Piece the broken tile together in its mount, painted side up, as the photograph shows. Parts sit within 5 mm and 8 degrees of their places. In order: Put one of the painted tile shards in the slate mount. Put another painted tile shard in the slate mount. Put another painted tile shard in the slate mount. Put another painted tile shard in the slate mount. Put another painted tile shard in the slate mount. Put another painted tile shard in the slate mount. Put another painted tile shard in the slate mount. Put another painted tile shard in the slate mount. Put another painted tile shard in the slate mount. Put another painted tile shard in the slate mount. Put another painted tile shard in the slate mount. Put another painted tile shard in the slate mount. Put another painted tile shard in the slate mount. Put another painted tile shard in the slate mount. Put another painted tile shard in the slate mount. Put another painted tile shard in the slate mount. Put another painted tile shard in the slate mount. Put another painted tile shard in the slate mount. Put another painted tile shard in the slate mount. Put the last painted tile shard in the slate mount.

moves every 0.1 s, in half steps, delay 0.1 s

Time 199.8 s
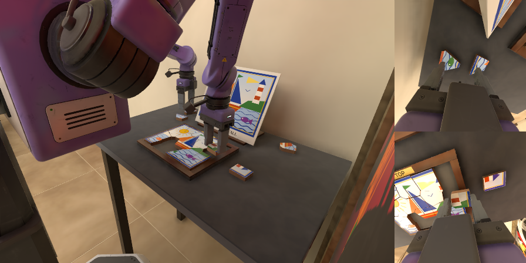C526 R510584393500600499565499424048e513457351 L486586491500600499445499416071e410502474

R491512513 L513508518
R496506506502496499500 L507504506502506499500
L503502501
hold
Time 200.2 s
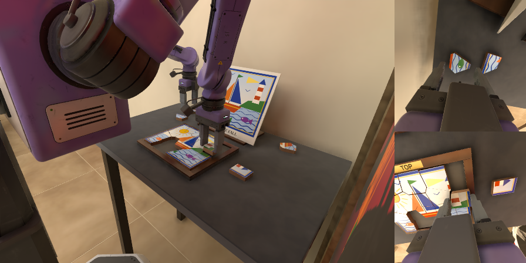C526 R508586395501600500570499429048e512458354 L488587494500600500438500421071e412504473

hold
hold
R500504500 L500504500
R503506501 L500508500
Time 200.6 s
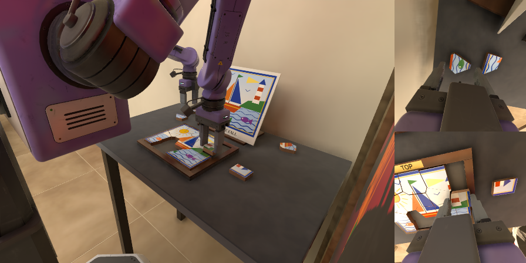C526 R508586395500600500570500429048e513459354 L488587494500600500438500421071e412504473

R503512501 L500514500
R503514501 L502516499
R498512501 L502518499
R495508502 L500520500
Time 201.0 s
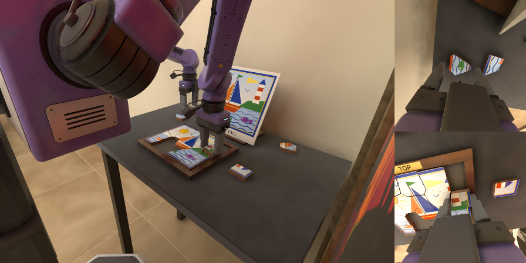C526 R509588395500600500570500429048e513460355 L488589494500600500438500421071e412505473

L500520500
R495504502 L500516500
R496504502 L500512500
R498506501 L500510500
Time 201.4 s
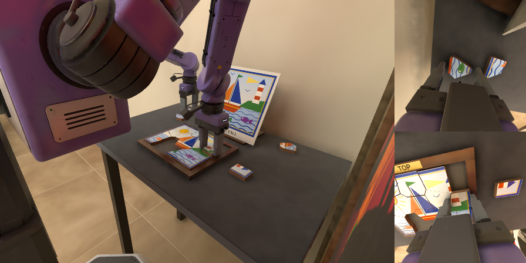C526 R508589396501600500570499429048e512460357 L488592494500600500438500421071e413507472

hold
R500504500501502502510 L500504500500500500479
R500502500500502500509 L500502500
hold
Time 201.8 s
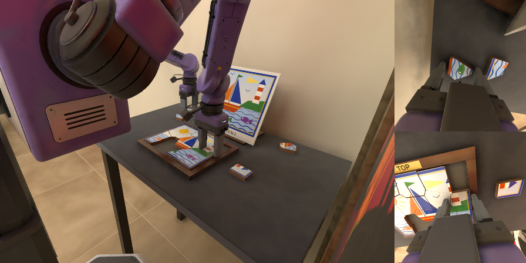C526 R508590396500600500570500428057e512461357 L488593494500600500438500421055e413507472

R500500500500500500500
L500500500
R500494500 L499492498
R502486499500498500500 L498482496500500500490e491492504
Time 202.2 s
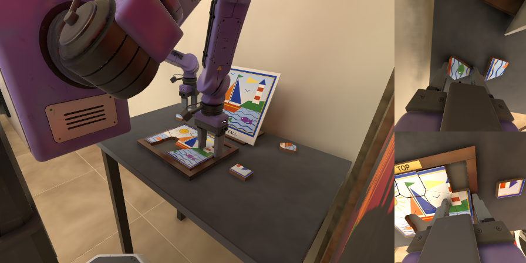C526 R508590396500600500570500428057e512460357 L488593494500600500438500421055e413507472

R512480501500494500500 L491470484e480478509
R526478504500486500500 L481460469e469468514
R547480507500476500500 L468456440500502500500e455456518
R570482508500464500511 L460456413500504500500
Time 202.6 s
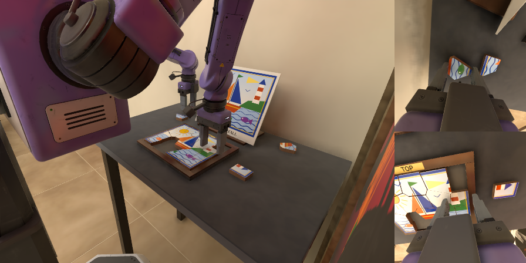C526 R511586397500600500574500433057e515460352 L486588490500600500438501421055e409503474

R593486506500452500500 L456464379500506500500
R610492505500444500500e568550432 L454474356498506501500
R620496502500440500500e567558434 L461486342498506501500e485456496
R626498502499438498500e559562442 L469494336499506503500e507466490
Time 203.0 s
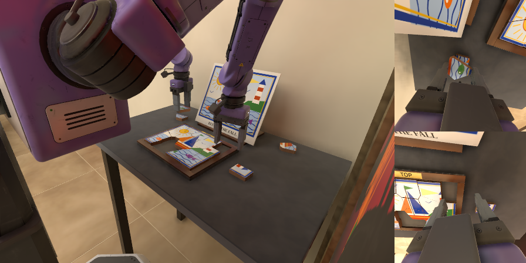C526 R527585398499600500590501457068e526468341 L479583469501600501436501423055e402494476

R627500504499436498500 L480500331498506501500
R626500506499436498500 L486500330498508501500
R625500509500436500500 L493500330498508501500
R624500516500436500500 L495500331e571478454
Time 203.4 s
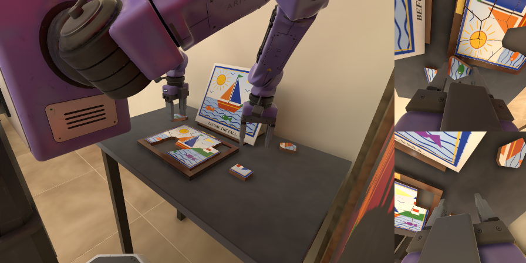C526 R548585399499600499600501492068e534478335 L477583442501600501433501426055e408488472

R620500527502436499500 L497500330498506501500e579484446
R616502537501436497500 L497502334498506501500e580488439
R601502544501442497500 L495504350498506501500e577490437
R585506547501450497500 L492508372500506500500e566496441
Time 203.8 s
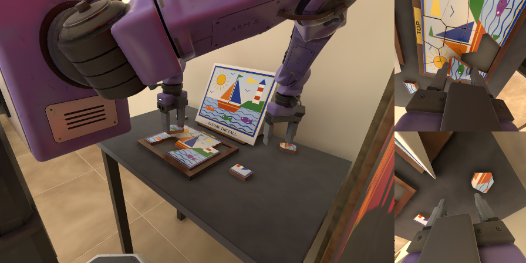C526 R567585404499600499596501528068e537488338 L477583415500600500430500428055e422486462

R563508542502462499500 L491512403
R545512537502472499500 L492514429
R527510525 L493514457
R515508518499490498500 L495510476
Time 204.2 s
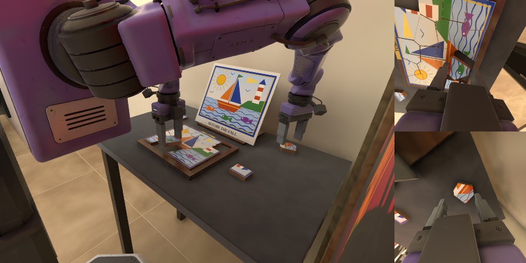C526 R576587410499600500589501545068e537496345 L475585401500600501429500429055e429486455

L498506490
hold
hold
hold
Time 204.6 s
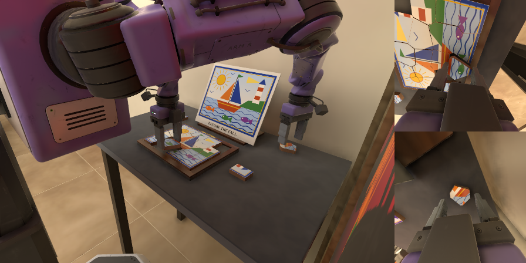C526 R577587411500600499589500546068e537497346 L475586400500600500429500429055e430486454

hold
R498504501 L500504500500502500500
R499510503502500499500 L501508502
R499514503 L500514500
R499516503 L500516500
R499518503 L502512499
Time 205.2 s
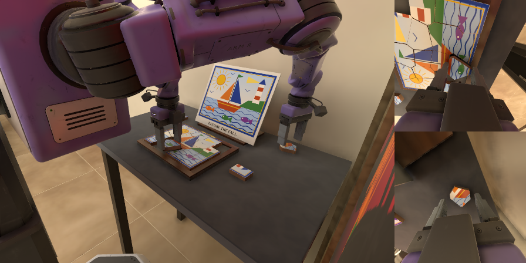C526 R577589411500600500589500547068e537497347 L475587400500600500429500430055e430487454

R498520501 L506508499
R500518500 L506504499
R500516500 L505504498
R500512500 L502504499
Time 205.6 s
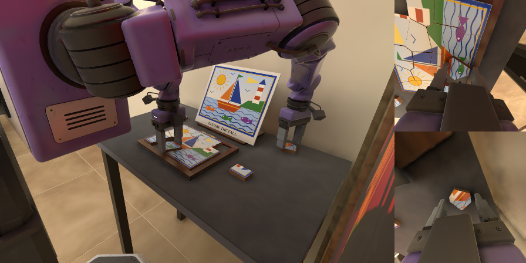C526 R577592411500600500589500546068e537499348 L476589400500600500429500430055e431488454

R500510500 L502506499
R500506500 L500504500
R500504500500500500478 L500504500498500501510
L500500500498500501508
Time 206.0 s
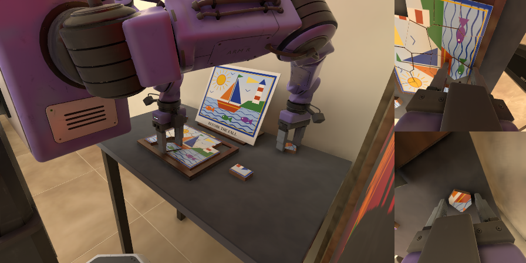C526 R577593411500600500589500546068e537500348 L476590400500600500429500430056e432489453

L500500500
hold
hold
R498492501500500500491 L500494500
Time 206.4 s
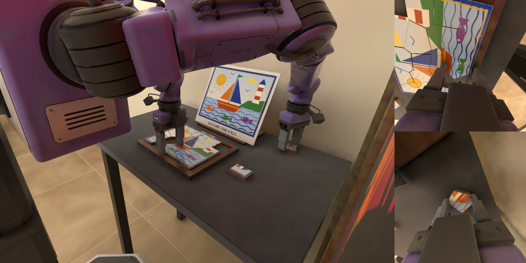C526 R577594411500600500589500546052e537500348 L476590400500600500429499430063e431489454

R497482499500502500500 L499486503
R484468490502510499500 L499480512500502500500
R468460477502518499500 L499478522500506500500e480494520
R436456461500534500500e501436440 L498480545500514500500e469500534
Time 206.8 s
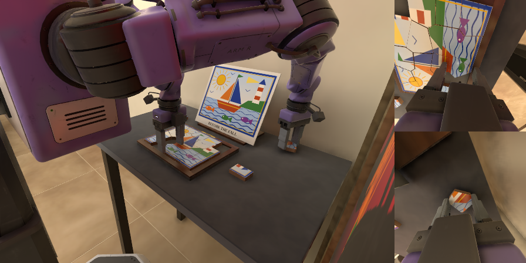C526 R576591411501600500590499544051e537496345 L476588401500600500428499430063e430487455

R410456451499548503500 L499482564500518500507e457504546
R381464451499566503500 L496488588500524500500e445506554
R358476455499576503500 L492492603502528499500e438510557
R345486469499584503500 L488496613502532499500e432514558
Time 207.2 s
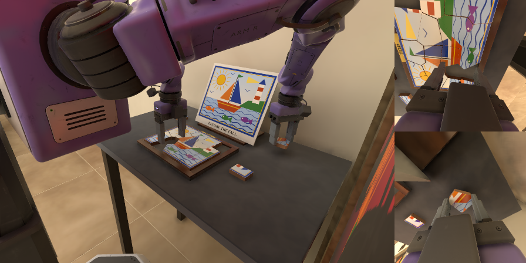C526 R561584403501600501598499518051e536483335 L476585411500600499421499438070e422488463

R340494483499588503500 L486498619502534499500e425520558
R340498501499590503500 L486500619500534500500
R342500515499590503500 L488500618500534500500
R343500528499590503500 L490500619500532500500
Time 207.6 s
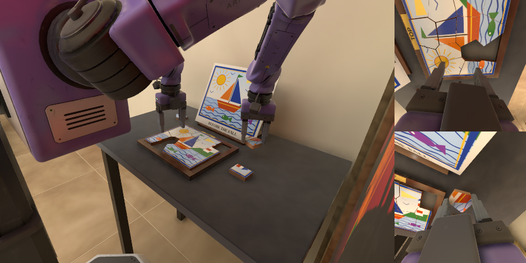C526 R536583401501600501595500469051e528470341 L474585430500600500411500454070e410492472

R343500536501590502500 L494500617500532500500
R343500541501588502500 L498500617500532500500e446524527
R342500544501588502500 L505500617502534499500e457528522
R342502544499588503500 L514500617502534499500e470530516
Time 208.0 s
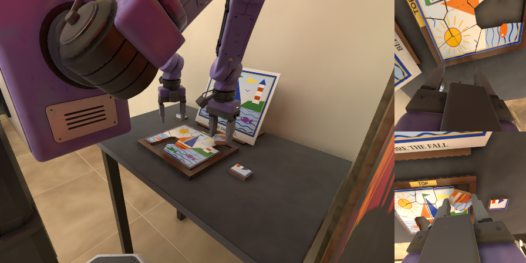C526 R510583407500600501569500427051e511460358 L473585449500600499404500472070e401495476

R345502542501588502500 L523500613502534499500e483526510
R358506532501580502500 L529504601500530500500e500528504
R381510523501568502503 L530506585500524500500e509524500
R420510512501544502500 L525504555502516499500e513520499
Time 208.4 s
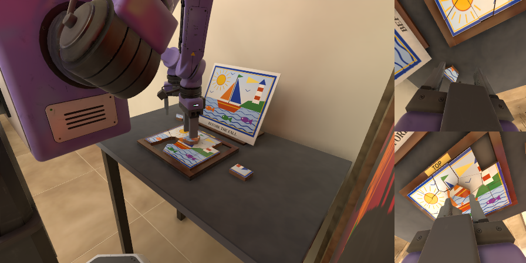C526 R486583413501600501528500404043e491456370 L477585468500600499401500490070e399500478

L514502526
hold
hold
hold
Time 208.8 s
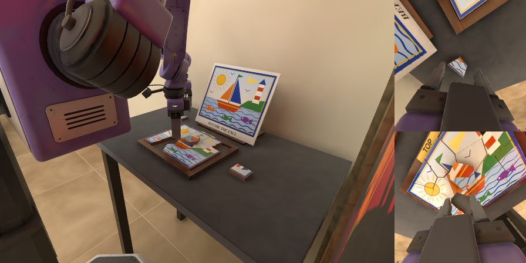C526 R479584414500600501513501401046e486456372 L479585473500600500400500495070e400501478

R506496499500492500521 L502500505500502500500
R512492497500484500500 L505502511
R522486495499470498500 L507504515500504500500
R530484493497458499500 L508506514500504500500
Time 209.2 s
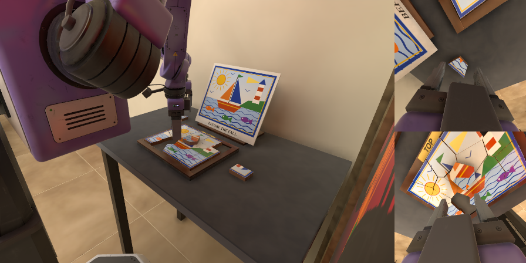C526 R480583414500600501518501402067e488456371 L479586474500600500400500496070e401502477

R540482491497442499500 L505508511
R546486490498434501500 L503508507
R546492490500434500500
R542500490500442500500e559514475
